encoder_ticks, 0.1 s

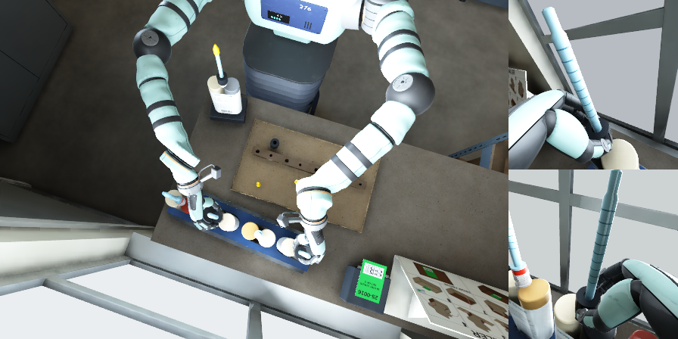R joints 98 37 -84 57 106 -41 67, 714 -23 240, 1 57 -82, 100 -3 -1, 23, tips 13 22 104, 18 58 105, 4 59 104. L joints 116 44 -121 67 95 -59 140, 731 219 242, 39 -26 -88, -54 -84 0, 23, tips 14 -22 104, 18 -57 105, 3 -58 104. Torso joints 229. Base. Camera 721 90 1061, -20 -7 -98, -31 95 0
3165,2464,1091,2692,3250,1578,2808,23,13,22,104,18,58,105,4,59,104,3366,2548,674,2807,3131,1380,3645,23,14,-22,104,18,-57,105,3,-58,104,229,0,0,2048

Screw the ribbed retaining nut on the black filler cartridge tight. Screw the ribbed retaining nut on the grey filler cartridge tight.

3238,2473,959,2773,3086,1598,3153,8,16,48,94,17,39,98,4,49,101,3338,2608,720,2830,3094,1492,3452,8,15,-48,94,17,-40,99,4,-48,102,229,0,0,2048
